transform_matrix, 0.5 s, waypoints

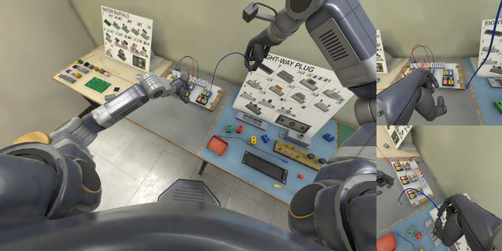R 536 -176 347, -21 0 -98, 97 9 -21, 1, tips 18 34 106, 20 55 109, 7 45 63, -10 43 56, -22 42 51. L 535 40 174, 0 -50 -87, -100 0 0, 12, tips 17 -28 107, 18 -66 108, 6 -44 74, -10 -40 66, -22 -39 60. Base. Camera 100 6 664, 49 5 -87, 9 -100 0
right matrix: -0.088 0.973 -0.211 0.536 0.996 0.091 0.005 -0.176 0.024 -0.210 -0.977 0.347; gripper: 0.001; thumb: 0.018 0.034 0.106; index: 0.020 0.055 0.109; middle: 0.007 0.045 0.063; ring: -0.010 0.043 0.056; little: -0.022 0.042 0.051
left matrix: 0.002 -1.000 0.003 0.535 -0.867 -0.003 -0.498 0.040 0.498 -0.002 -0.867 0.174; gripper: 0.012; thumb: 0.017 -0.028 0.107; index: 0.018 -0.066 0.108; middle: 0.006 -0.044 0.074; ring: -0.010 -0.040 0.066; little: -0.022 -0.039 0.060
base: 0.000 0.000 0.000

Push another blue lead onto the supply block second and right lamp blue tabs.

right matrix: -0.088 0.973 -0.211 0.536 0.996 0.091 0.005 -0.175 0.024 -0.210 -0.977 0.347; gripper: 0.000; thumb: 0.019 0.041 0.103; index: 0.020 0.047 0.104
left matrix: -0.051 -0.999 0.016 0.536 -0.878 0.038 -0.477 0.006 0.476 -0.039 -0.879 0.164; ring: -0.010 -0.041 0.066; little: -0.021 -0.039 0.059
